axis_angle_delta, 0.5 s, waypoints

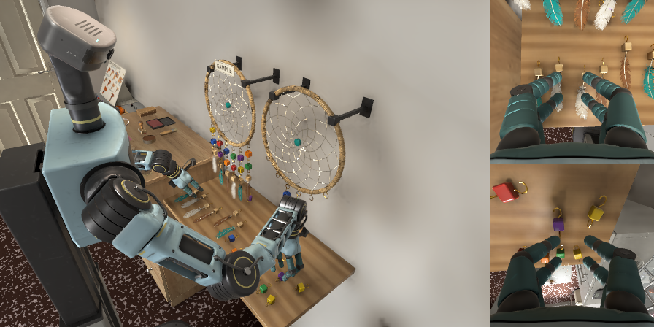R 476 -209 74, -17 -16 -97, 23 -97 12, 33, tips 18 -25 131, 19 25 131, -19 25 131, -19 -25 131. L 348 286 98, 53 10 -84, 15 -99 -2, 29, tips 19 23 131, 19 -23 131, -19 -22 131, -19 22 131. Base. Camera 100 -715 874, 37 76 -54, 90 -44 -1

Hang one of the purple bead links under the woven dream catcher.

right position: -0.1 0.1 -2.9; rotation: -0.15 -0.86 -0.48 0.4; gripper: 3.3; thumb: 0.0 0.0 0.0; index: 0.0 0.0 0.0; middle: 0.0 0.0 0.0; ring: 0.0 0.0 0.0
left position: 0.0 0.0 0.0; rotation: 0.36 -0.27 -0.89 0.6; gripper: 2.9; thumb: 0.0 0.0 0.1; index: 0.0 0.0 0.0; middle: 0.0 0.0 0.0; ring: 0.0 0.0 0.0
base: 0.0 0.0 0.0
